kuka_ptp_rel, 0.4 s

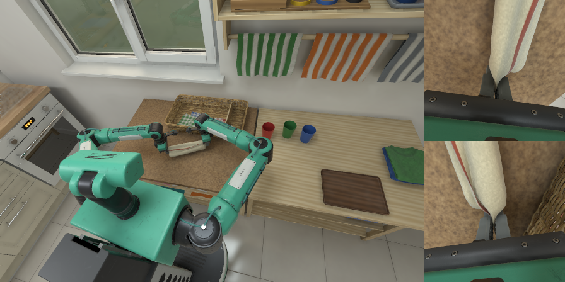R joints 86 18 -97 88 86 -81 -49, 605 -18 44, 0 0 -100, 87 49 0, 5. L joints 71 50 -82 121 77 -90 8, 480 205 43, 0 -1 -100, -87 -48 1, 4. Torso joints 539. Base. Camera -18 -385 1038, 52 28 -80, 33 -94 -11

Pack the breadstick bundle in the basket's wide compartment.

R: PTP_REL {A1 -0.01, A2 -0.02, A3 0.00, A4 -0.05, A5 0.01, A6 0.00, A7 -0.03}
R: GRIP(4.1)
L: GRIP(3.4)
SET_base({forward -0.1, left 4.0, turn_left 0.27})
